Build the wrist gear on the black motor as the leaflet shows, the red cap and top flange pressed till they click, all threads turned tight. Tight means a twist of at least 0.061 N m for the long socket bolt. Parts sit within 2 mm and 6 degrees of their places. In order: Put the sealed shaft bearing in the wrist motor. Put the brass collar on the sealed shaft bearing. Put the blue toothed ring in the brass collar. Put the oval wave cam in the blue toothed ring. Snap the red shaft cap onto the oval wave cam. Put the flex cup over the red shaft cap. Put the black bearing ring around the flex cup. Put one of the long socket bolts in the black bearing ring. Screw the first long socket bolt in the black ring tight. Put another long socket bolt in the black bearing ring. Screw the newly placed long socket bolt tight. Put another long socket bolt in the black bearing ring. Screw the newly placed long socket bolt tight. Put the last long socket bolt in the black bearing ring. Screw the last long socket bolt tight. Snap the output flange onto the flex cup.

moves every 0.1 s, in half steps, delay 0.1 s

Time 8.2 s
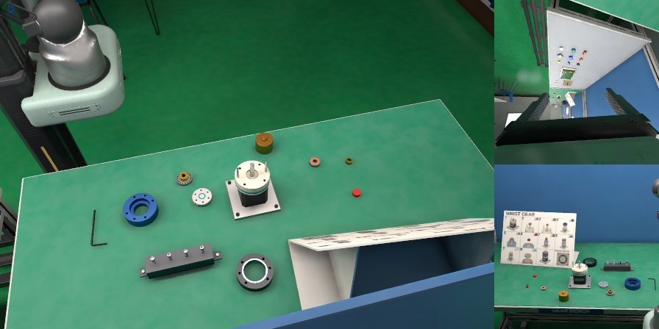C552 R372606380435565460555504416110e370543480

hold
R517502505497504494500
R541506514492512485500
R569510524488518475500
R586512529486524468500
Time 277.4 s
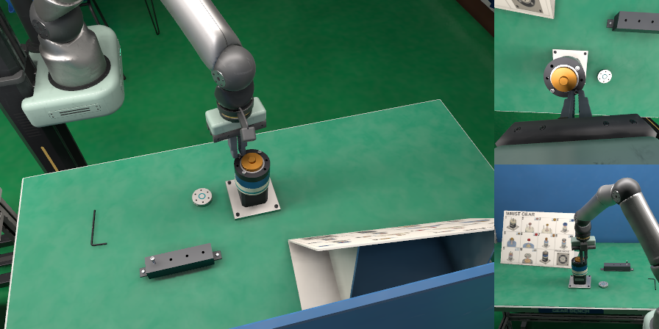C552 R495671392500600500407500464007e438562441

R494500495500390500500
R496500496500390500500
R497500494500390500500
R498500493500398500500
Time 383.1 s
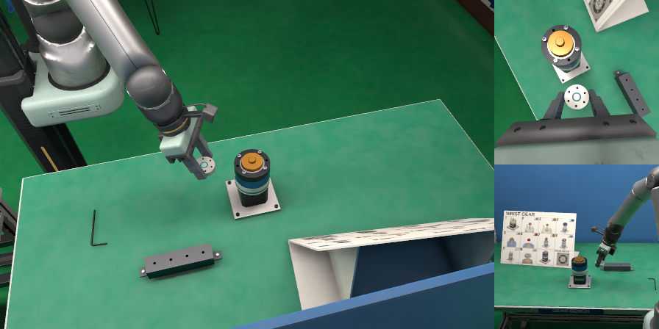C552 R479670384534594494483500401047e410553430

R589458502500496500500
R593484503
R575498502499498499500
R548504501
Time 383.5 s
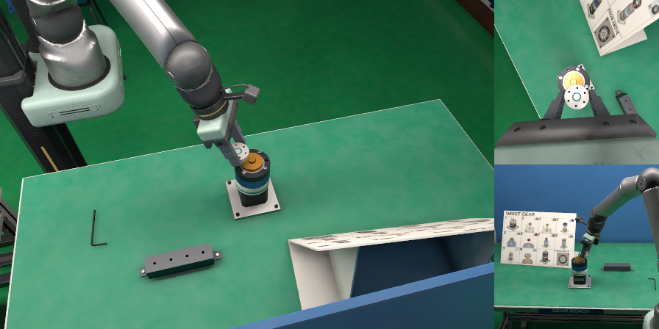C552 R498662385534594495486500401047e418555433

R527510501
R514516500
R503512500
R500504500500498500500
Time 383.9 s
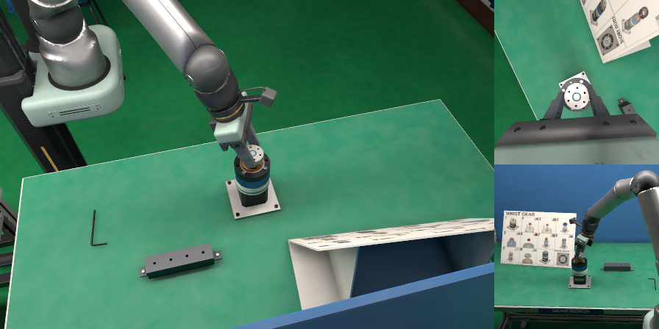C552 R503665385534594495486500401047e423558431

hold
hold
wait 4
R499500501501502499500
R497502500
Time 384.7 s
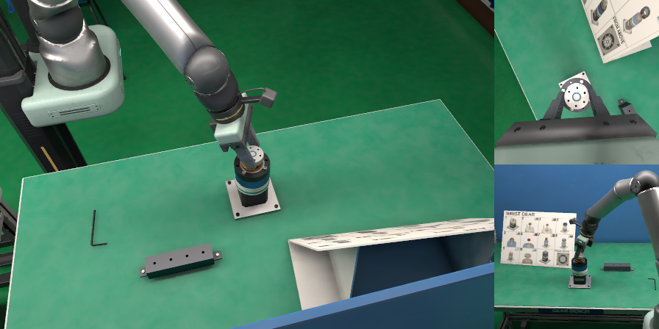C552 R503665385534594495487500401047e423558431

R497504500
R500506500
R501508501
R500510500
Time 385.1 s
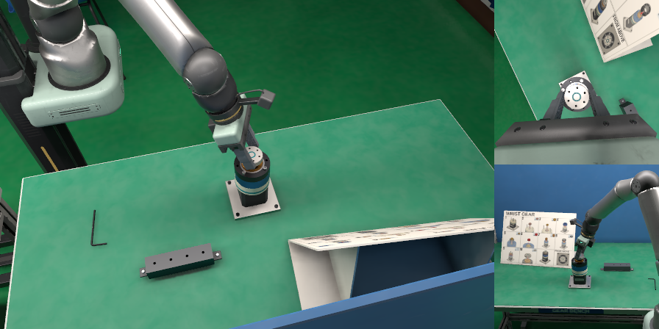C552 R503666385535594495486500401047e423558431

R500510500
R500508500
hold
hold
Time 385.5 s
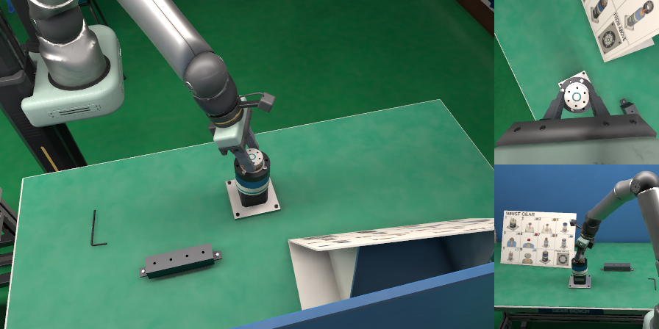C552 R503668385535594495486500401047e423559430

R500500500
hold
hold
hold
R500500500500500500510
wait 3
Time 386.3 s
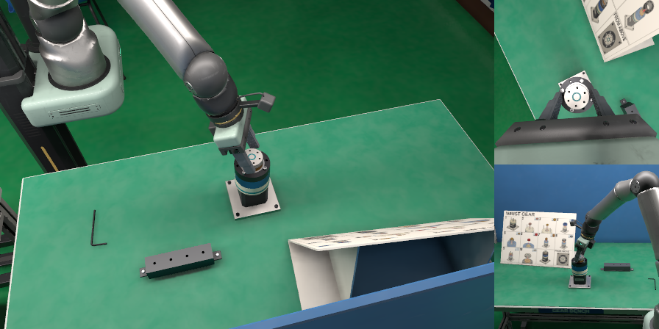C552 R503668385535594495486500401057e423559430

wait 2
R500488500
R500476500
R506476500
R510484498
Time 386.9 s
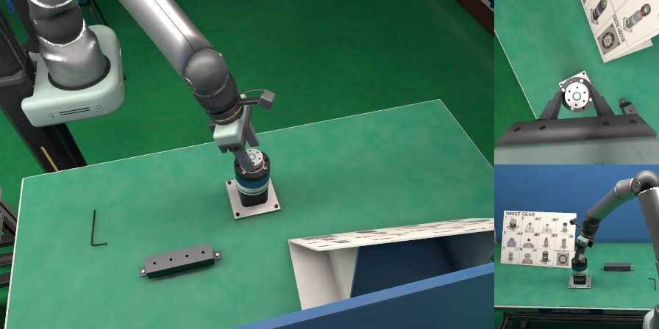C552 R503665385535594495486500401057e423558431

R507492498
R503498500500500500460
R500502500500500500460
R500506500500500500464
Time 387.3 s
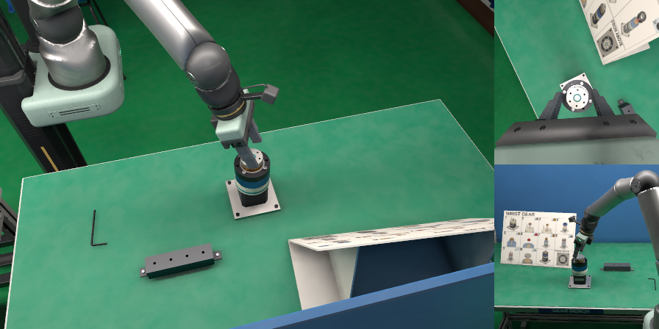C552 R504663385535594495486500401036e423558432

hold
hold
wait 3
R500502500
R500506500
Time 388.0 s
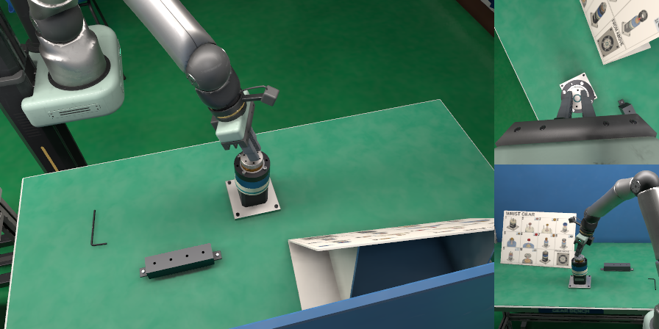C552 R504664385535594495486500401015e423558432

R500510500
R500512500
R500512500
R500516500
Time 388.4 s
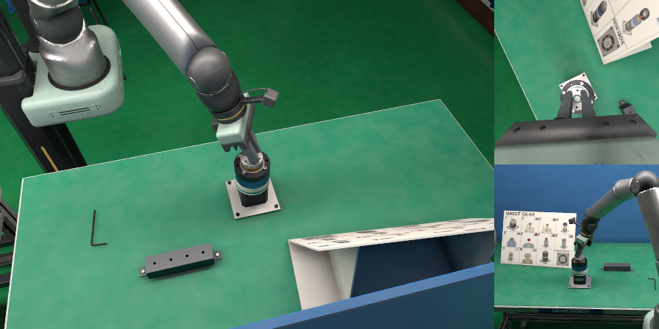C552 R504665385535594495486500401015e423558431

R500520500
R500524500
hold
hold
